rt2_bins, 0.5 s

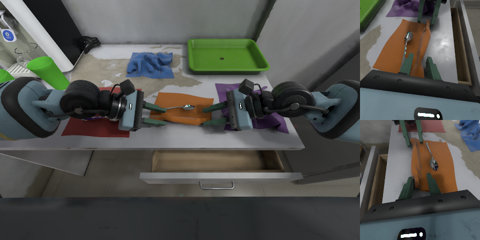R 468 -89 150, 14 81 -57, 97 0 24, 34. L 468 59 150, 15 -80 -58, -97 0 -25, 34. Base. Head 0 57. Camera 234 0 495, 54 0 -84, 0 -100 0

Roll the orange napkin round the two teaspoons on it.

0 132 121 139 127 151 128 176 132 134 139 128 152 128 177 128 128 128 128 128
